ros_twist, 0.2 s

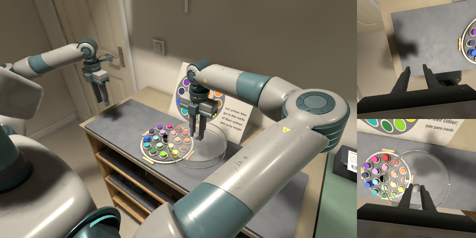R 564 -79 143, -1 -1 -100, 0 -100 1, 27. L 506 425 146, 0 0 -100, 0 -100 0, 44. Base. Camera 54 -364 664, 64 47 -61, 58 -81 -1

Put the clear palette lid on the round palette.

right_twist: {linear: {x: -0.010, y: 0.231, z: -0.013}, angular: {x: 0.00, y: 0.00, z: 0.00}}
right_gripper: {position: 0.000}
left_twist: {linear: {x: 0.000, y: 0.000, z: 0.000}, angular: {x: 0.00, y: 0.00, z: 0.00}}
left_gripper: {position: 0.044}
cmd_vel: {linear: {x: 0.000, y: 0.000}, angular: {z: 0.00}}
